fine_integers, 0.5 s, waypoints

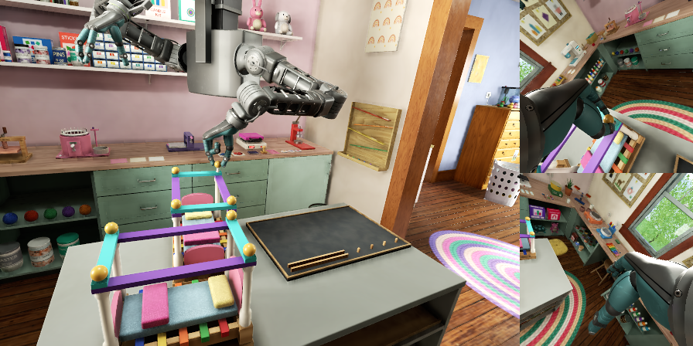R 544 49 517, 0 0 -100, 100 0 0, 96, tips 15 -12 123, 21 106 124, 4 106 125, -13 107 122. L 408 366 249, 0 1 -100, -36 93 1, 9, tips 15 -30 124, 15 -63 125, 7 -45 65, -10 -42 58. Base. Camera 1006 909 507, -79 -51 -34, -56 82 6
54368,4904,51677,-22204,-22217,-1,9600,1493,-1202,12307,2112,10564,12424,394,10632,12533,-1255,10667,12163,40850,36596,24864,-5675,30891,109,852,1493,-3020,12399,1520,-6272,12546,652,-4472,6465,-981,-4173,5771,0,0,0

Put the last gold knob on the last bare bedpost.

54375,4898,51675,-22206,-22219,0,9600,1492,-1200,12307,2113,10562,12425,393,10631,12533,-1256,10666,12164,40886,36528,23812,-5673,30874,70,0,1540,-3602,12271,1588,-5692,12403,647,-4471,6453,-978,-4150,5852,2,-4,-2
